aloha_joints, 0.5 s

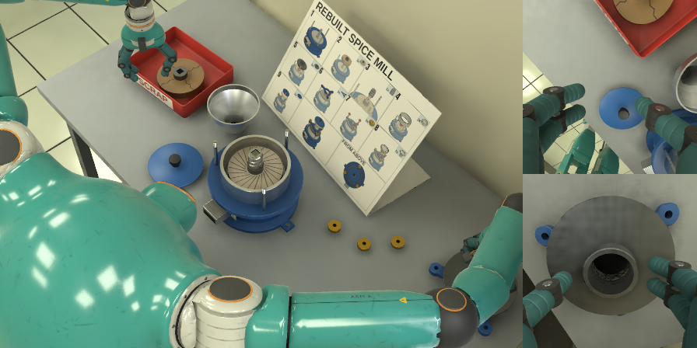R joints 73 73 -75 63 97 -76 -57, 519 -501 75, 0 0 -100, 48 88 0, 74, tips 0 -46 145, 12 45 147, -12 45 147. L joints 113 82 -106 107 -73 74 -8, 441 318 202, 0 1 -100, 66 -76 0, 49, tips 0 34 145, 12 -32 147, -12 -32 146. Torso joints 479. Base. Camera -293 -529 1382, 46 34 -82, 60 -80 1
[1.974, 1.433, -1.850, 1.863, -1.268, 1.293, -0.137, 0.39, 0.000, 0.034, 0.145, 0.012, -0.032, 0.147, -0.012, -0.032, 0.146, 1.269, 1.277, -1.301, 1.096, 1.701, -1.329, -0.993, 0.59, 0.000, -0.046, 0.145, 0.012, 0.045, 0.147, -0.012, 0.045, 0.147, 0.479, 0.000, 0.000, 0.000]

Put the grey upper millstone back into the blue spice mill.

[1.974, 1.433, -1.850, 1.862, -1.268, 1.293, -0.137, 0.39, 0.000, 0.034, 0.145, 0.012, -0.032, 0.146, -0.012, -0.032, 0.146, 1.244, 1.259, -1.300, 1.079, 1.695, -1.303, -1.000, 0.55, 0.000, -0.041, 0.145, 0.012, 0.041, 0.147, -0.012, 0.041, 0.147, 0.479, 0.000, 0.000, 0.000]
